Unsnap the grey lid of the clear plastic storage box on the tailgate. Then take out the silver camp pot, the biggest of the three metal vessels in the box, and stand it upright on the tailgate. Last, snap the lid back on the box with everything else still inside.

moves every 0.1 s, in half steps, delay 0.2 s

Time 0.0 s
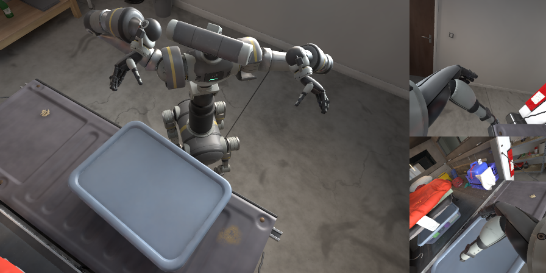C558 R445661398513545412403525498080t513490603i518589604m503590605r489590602l476588586e402662480 L607679395476550417405503530080t513510603i518411604m503411605r489410602l476412586e649702478

hold
R499494503 L499494503
R499482507497500499500e497484508 L498480505497500499500e496490500
R498466510e496462515 L497464508e493478503
R496454511e499444518 L498450510e490468507
R499448507e504436518 L501444506e487462501
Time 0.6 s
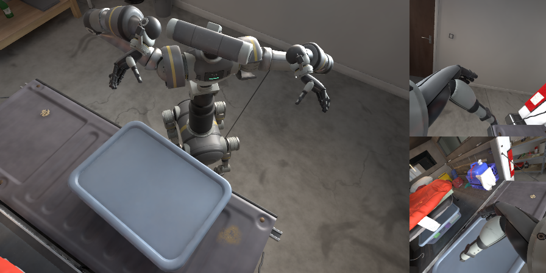C558 R445657399513543411403525498080t513490603i518589604m503590605r489590602l476588586e402659481 L607674396476549416405504530080t513510603i518411604m503411605r489410602l476412586e648700478

R502452499500500500500e505436515 L501452497500500500500e487462501
R502454495e504438514 L500458496e489464505
R499456498e503440512 L500458500e490462507
R500460500e502442510 L500460500e491462509
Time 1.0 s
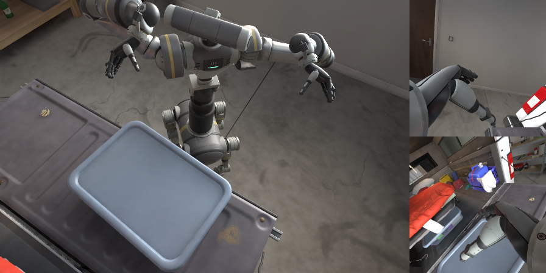C558 R444646400513543411403525498080t513490603i518589604m503590605r489590602l476588586e403645485 L607663397476548416405504530080t513510603i518411604m503411605r489410602l476412586e645691479

R501462497e503444507 L501464497e493462508
R502464495e503446507 L502466495e493462508
R502464495e504446505 L502464495503500501500e494462505
R500462496503500501500e504446505 L501462497e492462501
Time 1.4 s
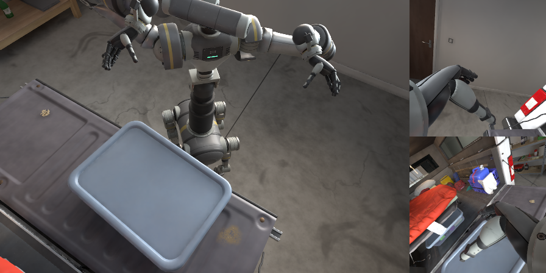C558 R444637399513543411403525498080t513490603i518589604m503590605r489590602l476588586e404633487 L607655396476549416405504530080t513510603i518411604m503411605r489410602l476412586e643683481

R500462496e503448503 L498466496e495464502
R502466495e503452501 L500470496e495466504
R502474495e500456500 L502476495e496470506
R501486497e497470499 L501486497e498480505
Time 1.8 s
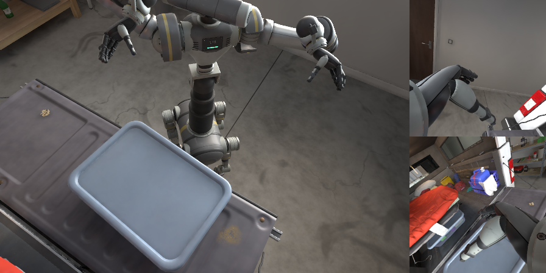C558 R445629398513544411403525498080t513490603i518589604m503590605r489590602l476588586e405621487 L607647396476549417405504530080t513510603i518411604m503411605r489410602l476412586e642675482

Re497488499 Le498494501
R499502498
hold
hold
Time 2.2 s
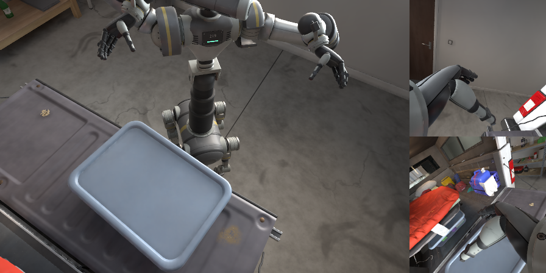C558 R445628398513544411403525498080t513490603i518589604m503590605r489590602l476588586e404617487 L607646395476549416405504530080t513510603i518411604m503411605r489410602l476412586e642673482

hold
hold
Ri501500500r500491501l500498501
Rm501500500r500464495l502480506
Ri502500500m502500500r502446473l505455497
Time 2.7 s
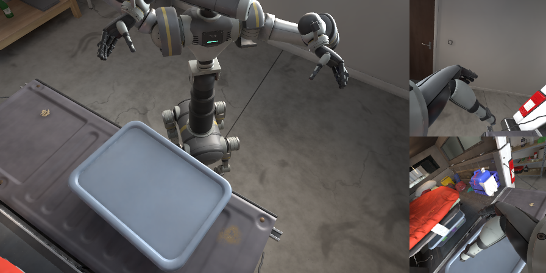C558 R445628398513544411403525498080t513490603i518589604m503590605r489590602l476588586e404617487 L607646395476549416405504530080t513510603i518411604m503411605r489410602l476412586e642673482

Rr502456456l506448473 L500500500
Rl503467461
Rl502489470
Rl500500486
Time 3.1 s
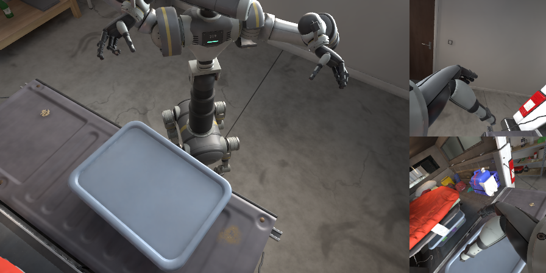C558 R445628398513544411403525498080t513490603i520589604m505590605r491534569l482535574e404617487 L607646395476549416405504530080t513510603i518411604m503411605r489410602l476412586e642673482

Rt500501500m500499500r500501496l501500496
R497506497502500499500l500501497 L497506497503502501500r500501500
R490518493t499500500i500498501r500501497 L489514490503504501500
R478538486504502498500t500503501i500497501 L477530478505508502500t500499500i500501500r500502500l500502501
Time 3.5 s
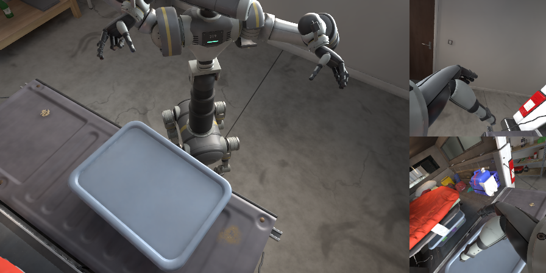C558 R445628398513544411403525498080t513490603i520589604m505589605r491533558l482532552e404618487 L607646395476549417405504530080t513510603i518411604m503411605r489410602l476412586e642673482

R464558479505502496500 L462548464508512503500t500490503i500505502m500503501r500504500l500503502
R455576472506502495500t500504501i500497500m500496500 L454562455511516504500t500499500i500501500m500502500r500502500l500501500
R451584469508504494500t500506501i500498500m500498500 L447570449511518504500t500498501i500503501m500505500r500503500l500502501
R450588467508504494500t500518503i500493502m500492501r500500498l501500498 L446574448511518504500t500499500i500504500r500504500l500503502
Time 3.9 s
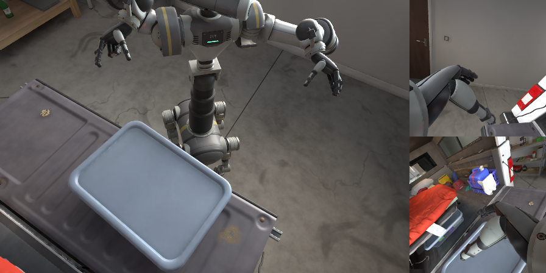C558 R439638394513547413404527500080t513493604i520586605m505589605r491534556l482533550e398625483 L601654390469553421407500537080t513506605i518414605m503412606r490413602l476414587e640677477

R449588468508504494500t500502500i500498500m500498500r501500500l501500500 L446576448511518506500t500497500m500504500
R449588468508504494500t500500499i500496500m500496500e479544492 L446574448511518506500t500495500i500504500m500505500r500504500l500502501
R449590468508504494500i500500499m500497499r500500501l500500501e486530498 L446574448513518505500t500492501i500503501m500502500r500505500l500503501
R449590468508504494500t500500499i500498499m500496500 L446574448513520505500t501480501i500510501m500506500
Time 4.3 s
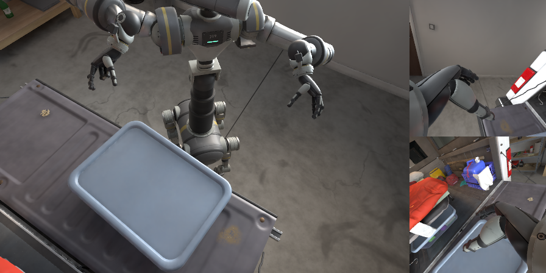C558 R428657388513552415405532504067t513502606i520581606m505583606r492534555l482533549e391637480 L589670379457558431413493549074t513504605i518418605m503417605r490417602l476418589e636684468

R449588468506506495500t500503500i500499500m500498500 L446574448511520504500t500499500i500502500m500502500r500502500l500501500
R449588468508506494500t501517500i500492501m500492500r500500498l500500499 L446576448511518504500t500501499i500501499m500505500r500503500l500502501
R447588469508504494500t500501500i500499500m500498500r500500499l500499500 L445576446511518506500m500501500r500503500l500503501
R447590469508504494500t500501500i500497500m500496500r500500501 L443574447511518506500t500490500i500504501m500504500r500504500l500504502
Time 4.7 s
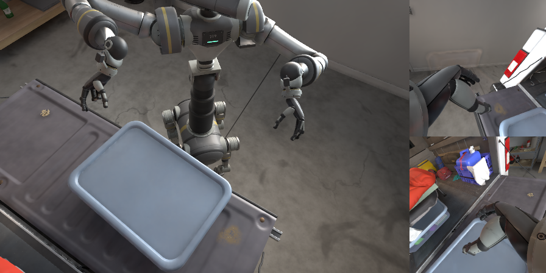C558 R417677381513556418407535509065t513502605i520579606m505579605r492534556l482533550e389642478 L577687368446562444421485560058t513493606i518424606m503421605r490422602l477420590e629691459

R449590468508504494500t499497499i500499499m500497500r500500501l500500501 L444574448511518504500t500501500i500501500m500501500r500501500l500504501
R449588468506504495500t500502500i500497500m500495500 L446574448511518504500t500499500i500503500m500505500r500504500l500504501
R449588468506504495500t500502500i500497500 L446576448511516504500t500501499i500500499m500504500
R449588468506504495500t500509500i500496500m500495500r500500499l500500499 L444576448511516504500i500503500m500504500
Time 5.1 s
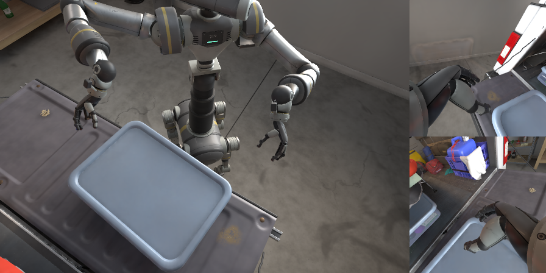C558 R406696374514560421409539514055t513506605i520574606m505574605r492534556l482532550e388647473 L564703357436564457431477568055t513493605i518425606m504424605r490425602l477425592e620697451

R449590468506504495500t501518498i500492500m500492499r500500497l501500498 L443574447509516505500t500495500
R449590468506504495500t500499500i500499500m500501500r499500500l501500500 L445574446509516505500t501485499i500509500m500505499
R449588468507502497500r500500501l500500501 L444576448509514505500t500501500i500501500m500501500
R451584469507502497500l500500501 L447570449509512505500m500499500
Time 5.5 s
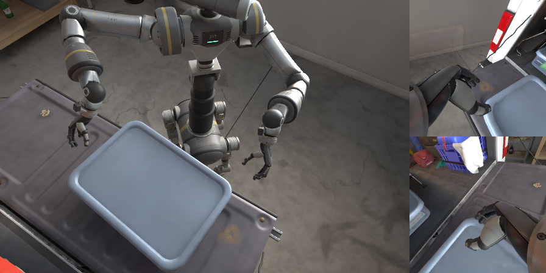C558 R394716367514563424411542518037t513518604i520568606m505566605r492534554l482533549e387655465 L552719346430565470441469574050t513491605i518428606m504429605r490428602l476427592e608701442

R455578472505504496500 L451566454508512503500t499508500
R464562479505504496500 L462550464505510502500
R476540486 L475534478503506501500
R489518494 L489516490
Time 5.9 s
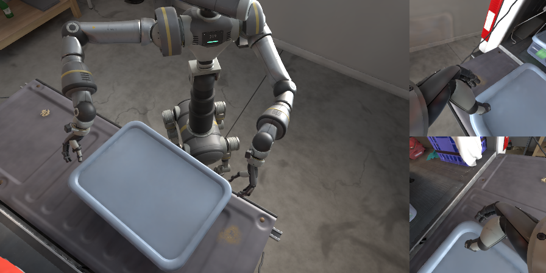C558 R384734361514567427413543522050t513508605i520571606m505571605r492534555l482533550e387666458 L540734336425564482449463578050t513492604i518429606m504429605r490428602l476427592e593703434

hold
R500500500 L500500500500500500500
hold
hold
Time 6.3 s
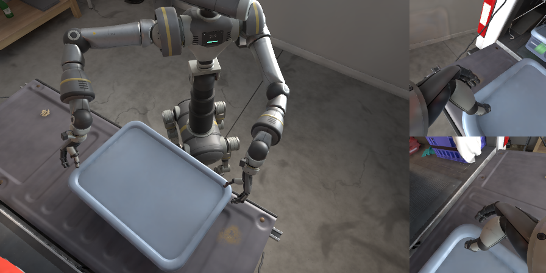C558 R382738360514567427413544523051t513508605i520571606m505571605r492534555l482533550e387667457 L538737334425564484451462578051t513492604i518429606m504429605r490428602l476427592e590703433

R500502500 L500502500
R500506500 L499508498
R499516498 L497518499
R500528496 L496526500
R500536496 L496536500
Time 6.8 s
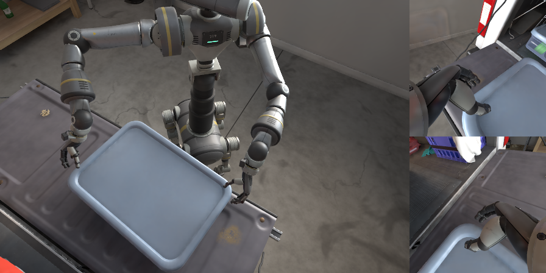C558 R382739360514567427413544523051t513508605i520571606m505571605r492534555l482533550e387668457 L538739333425564484451462578051t513492604i518429606m504429605r490428602l476427592e589704433

R500542496 L495542498
R501542497 L495542498
R501538497 L495536498
R501528497 L496528500
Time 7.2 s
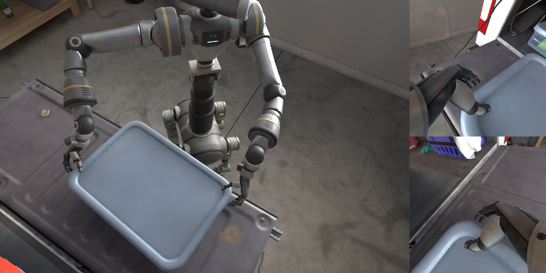C558 R382748359514567427413544523051t513508605i520571606m505571605r492534555l482533550e388673455 L537747333425564484451462578051t513492604i518429606m504429605r490428602l476427592e586707433

R499518498 L498518501
R501510497 L498510501
hold
hold
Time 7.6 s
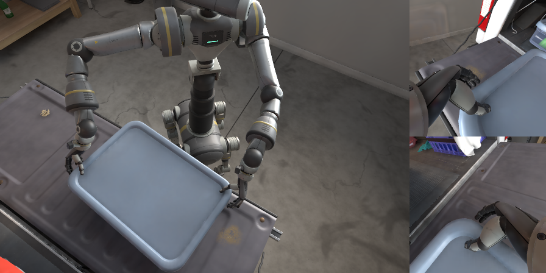C558 R381752358514567427413543523051t513508605i520571606m505571605r492534554l482533550e388676453 L536752333425564484451462578051t513492604i518429606m504429605r490428602l476427592e585708433

R504504498i500501500 Lt500499500i500499500
Rt500503500i500497500m500496500 Lt500495500i500502500m500504500r500504500l500504500
Rt500504500i500496500m500495500 Lt500494500i500504500m500505500r500505500l500505500
Rt500504500m500495500 Lt500499500m500505500r500505500
Rt500504500i500495500m500495500 Lt500501500i500504500m500505500r500505500l500504500
Rt500504500i500495500m500495500 Li500505500m500505500r500505500l500505500
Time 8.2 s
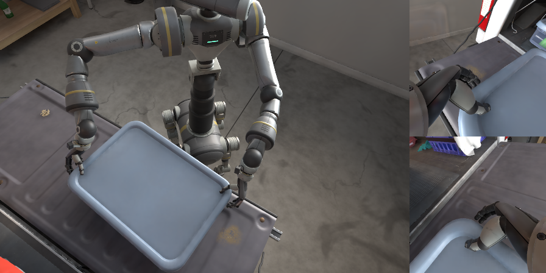C558 R381752359514567427413543523045t513510605i520568606m505568605r492534554l482533550e388676453 L536752333425564484451462578045t513490604i518431606m504432605r490432602l476431592e584708433

Rt500504500i500495500m500495500 Li500505500m500505500r500505500
Rt500504500i500499500m500495500 Li500501500m500505500r500505500l500504500
Rt500505500m500500499 Lt499498500i500502500m500501500r500505500l500504500
Rt500501499i500498499m500499499 Lt500479497i500511498m500504499
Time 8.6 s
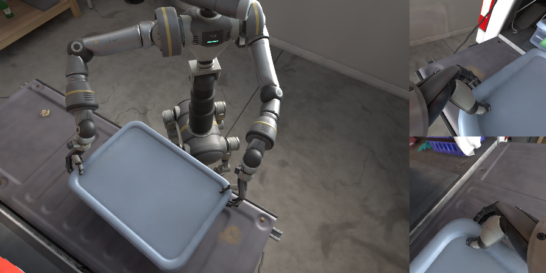C558 R381752359514567427413543523036t513515605i520564606m505563606r492534554l482533550e388676453 L536752333425564484451462578043t513491604i518435606m504437605r490438602l476436592e584708433

Rt501518496i499489498m500490497r499500500l500500499 Lt502463490i499520495m500508497
Rt503533488i498480495m500482494r500501498l500500498 Lt503456483i499525492m500513495
Rt505542481i498476493m499477491r500500498l501500498 Lt500465485i499526492m501514495
Rt504541480r500500498l501500498 Lt499465484i500530490m501518494r500503500l501503500
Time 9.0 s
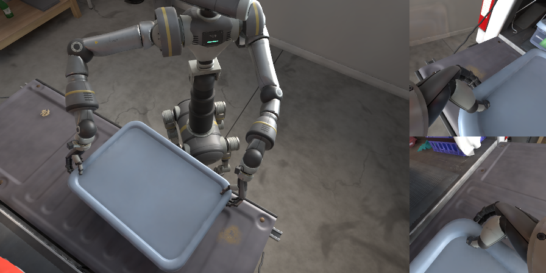C558 R381752358514567427413543523032t513517604i520563605m505562605r492534553l482533550e388676453 L536752333425564484451462578029t517480604i517437605m503439605r490442602l476440592e584708433

Rt503541480i498476492r500500498l501500498 Li500531490r500505500l501506500
R503500497r500500498 Lt498465483i499531489
Rr500500498l500500498 Lt497464483m501513495l500503500
hold
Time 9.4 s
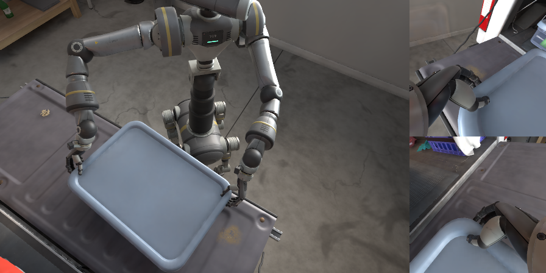C558 R382752359514567427413543524028t515519604i521563605m503557605r492535551l483533547e388676453 L536752333425564483450462578026t519480604i521438606m503444605r490445602l477444592e584708433

R501498497i496474491r500501498l500500498 L502498499
R501496497 L502496499t496464482m502513494
R499490498 L502490499
R500482500t501538481i496472491r499501498l500501499 L502482499
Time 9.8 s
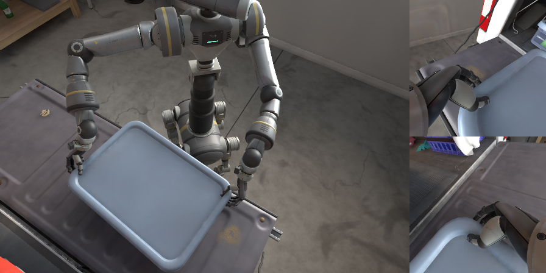C558 R382752358513567427413543524028t515521604i521564605m502558605r492536548l482533545e388676453 L536752333425564483450462578026t518479604i519437605m502443606r490447602l477445592e585708433

R498472501 L503470501
R499468503 L503468503
R499472503 L503474501t496464483
R497480503 L501480502
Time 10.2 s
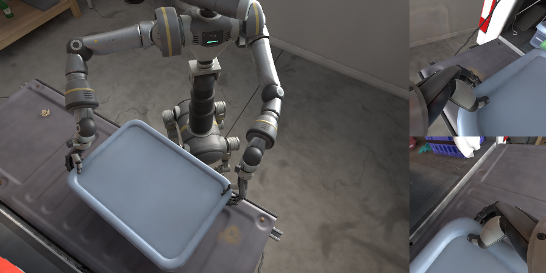C558 R382747358513567427413543524027t515521604i517564605m502556605r491536547l482534544e388674454 L536747333425564483449462578026t517479604i520437605m503443606r490447602l477445592e586707433

R497488503t499538482l500501499 L502488504
R496494502
Rt498537481 L503498501
Lt495464483m502514493
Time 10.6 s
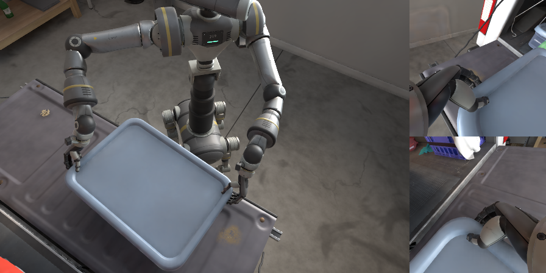C558 R382744359513567427413544524026t516521604i517564605m502556605r491537547l482535543e388672455 L536745333425564482449462577026t516479604i520437605m503443606r490447602l477445592e587706433

hold
R497490503t497537481 L503490501
R497478503 L503478501
R513472499500496500500t496537481m503482490 L520470506
R539474494500494500500 L547474516500502500500
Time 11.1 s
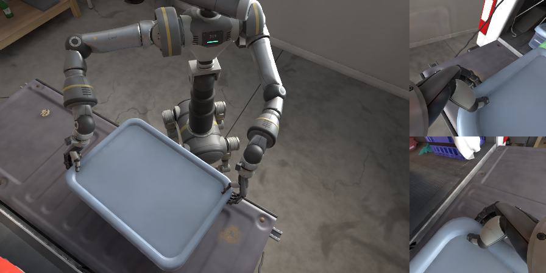C558 R382743359514567427413544524026t515521604i517564605m502556605r491537547l481535543e387671456 L536744333425564482449462577026t516479604i520437605m503443606r490447602l477445592e588705433

R565484488500490500500 L577482525500498500500
R583494485501488502500t494538482i500473492m499483491 L597492531501496502500e571510541
R593498482501488502500 L605498534501496502500e571512545
R595500482501488502500 L608500535500496500500
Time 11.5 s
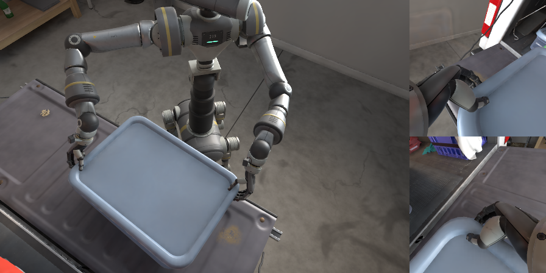C558 R392739357517567427413545521027t517520604i518563605m506557606r491537547l481535543e388673454 L547739336426564480447462576027t516479604i520437605m503443606r490447602l477445592e599705438

R595500482501486502500t492538481m501483490 L608498535500496500500t494464483m501515492
R597500483499486503500 L608498535503496501500
R597498483500488504500 L608498535503496501500
R599500482500486504500 L608498535500496500500
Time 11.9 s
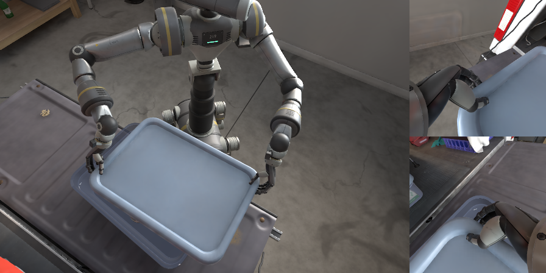C558 R413739353522567429412545515027t517520604i520563605m505556606r491537547l481535543e391684447 L569740343428564475441462572027t515480604i520438605m503443606r490447602l477445592e613706448

R598500480499486503500 L608498535500496500500
R599502482499486503500e540544453 L606498536501496502500
R601502481500486504500 L606498536501496502500
R603500480500486504500 L609498537500496500500
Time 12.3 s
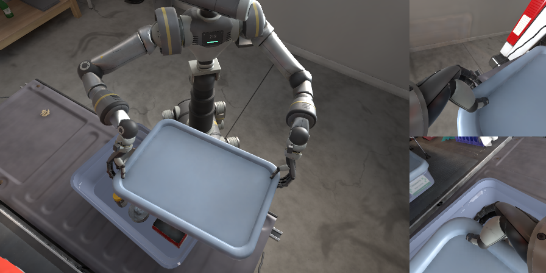C558 R435739348527566430411545509027t517520604i520563605m505556606r491537547l481535543e399695438 L591739350430564470436462567027t515480604i520438605m503443606r490447602l477445592e623705459

R604500482502486504500 L609498537500496500500
R604500482500486504500 L606498536500496500500
R603502480500486504500 L604498537500496500500
R603502480499486503500 L604498537500496500500
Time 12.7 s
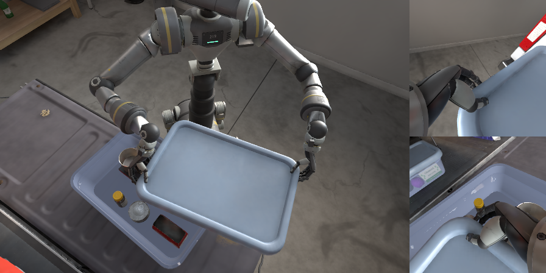C558 R458739344532567433411545503027t517520604i520563605m505557606r491537547l481535543e412704427 L613740357432564465432462562027t515480604i520438605m503443606r490447602l477445592e630702468

R604500482499486503500 L603498535500496500500
R604500482500486504500i497475492 L603498535500496500500
R604502482500486504500 L601498536500496500500
R604502482500488504500e573492458 L600498536501496502500
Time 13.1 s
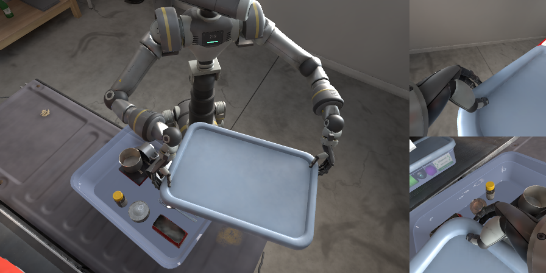C558 R481739340537567435411545496027t517520604i520563605m505557606r491537547l481535543e428709417 L634740364435564460428462558027t515480604i520438605m503443606r490447602l477445592e634700474

R589506484499488503500e562480461 L586504531500496500500
R567514488499490503500e545480473 L565512523500498500500
R537528494500492504500e527492486 L540524517
R514534496 L517530510
